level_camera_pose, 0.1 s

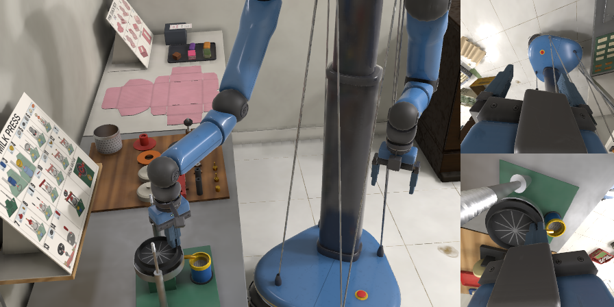R -200 983 1041, 0 100 0, 82 0 57, 4. L 411 961 1214, 0 100 0, -90 0 43, 94. Base. Camera 1115, -3 57 82, 100 5 0
R450746510500600500582500557004 L603740554500600500410500543094 B500500500

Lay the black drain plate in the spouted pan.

R450747510500600500582500557000
